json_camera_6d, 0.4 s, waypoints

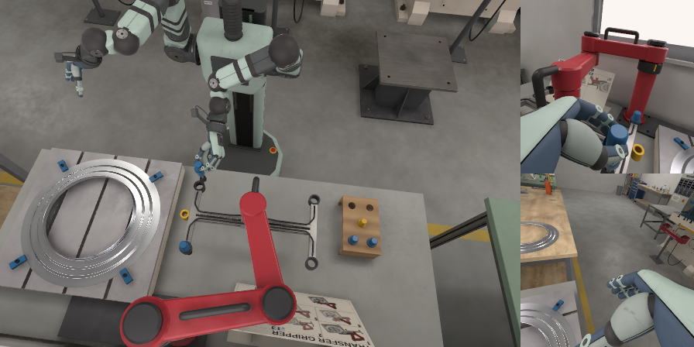R -562 -266 926, -38 77 52, -62 -63 48, 81, tips 13 -10 103, 18 89 104, 3 90 105, -11 90 102. L -191 -26 982, -67 70 25, -63 -71 33, 20, tips 13 -20 105, 20 -53 106, 5 -53 105, -8 -36 47. Base. Camera 1201, 3 -45 -89
{"right": {"position": [-0.562, -0.266, 0.926], "rotation": [-0.692, 0.142, -0.708, -0.617, -0.626, 0.478], "gripper": 0.081, "thumb": [0.013, -0.010, 0.103], "index": [0.018, 0.089, 0.104], "middle": [0.003, 0.090, 0.105], "ring": [-0.011, 0.090, 0.102]}, "left": {"position": [-0.191, -0.026, 0.982], "rotation": [-0.408, -0.067, -0.910, -0.625, -0.706, 0.332], "gripper": 0.020, "thumb": [0.013, -0.020, 0.105], "index": [0.020, -0.053, 0.106], "middle": [0.005, -0.053, 0.105], "ring": [-0.008, -0.036, 0.047]}, "base": [0.000, 0.000, 0.000]}

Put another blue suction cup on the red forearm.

{"right": {"position": [-0.562, -0.266, 0.926], "rotation": [-0.692, 0.142, -0.708, -0.617, -0.626, 0.477], "gripper": 0.081, "thumb": [0.013, -0.010, 0.103], "index": [0.018, 0.089, 0.104], "middle": [0.003, 0.090, 0.105], "ring": [-0.011, 0.090, 0.102]}, "left": {"position": [-0.212, -0.023, 0.979], "rotation": [-0.414, -0.070, -0.908, -0.617, -0.712, 0.336], "gripper": 0.005, "thumb": [0.015, -0.034, 0.102], "index": [0.019, -0.045, 0.104], "middle": [0.005, -0.049, 0.103], "ring": [-0.008, -0.036, 0.047]}, "base": [0.000, 0.000, 0.000]}
